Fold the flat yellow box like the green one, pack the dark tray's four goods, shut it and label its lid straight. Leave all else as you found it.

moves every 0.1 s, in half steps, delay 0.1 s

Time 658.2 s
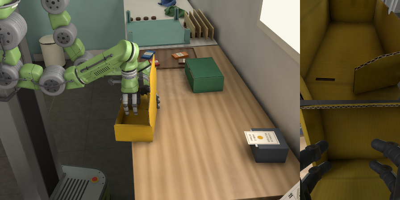C533 R475679520503600499510501600061t518462646i518539647m482539647r482462646e400640514 L481698553493526404400500507126t518585638i518413638m482416639r482585639e409669609

B494459561
L496498494 B494454568
Lt500495502 B494454569
B494456566
R502500502 Li500512506 B495462558
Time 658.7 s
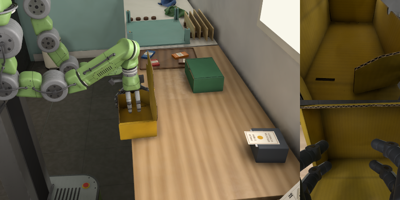C533 R476678524503600500487500599061t518462646i518539647m482539647r482462646e404640503 L474698558515526405401501485126t518585638i518413638m482416639r482584639e391669598

B496469547
Lt500496502r500471510 B497479533
B498490516
hold
hold
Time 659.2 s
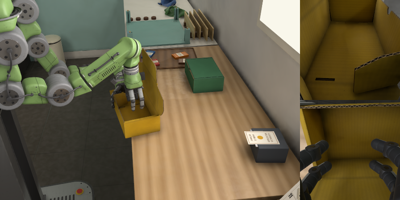C533 R477679528503600501472500596061t518462646i518539647m482539647r482462646e409640496 L469698561529527408405501470126t518585637i518413638m482416639r482584639e382669589

hold
Li500511505
hold
Lm500523508r500470510
hold
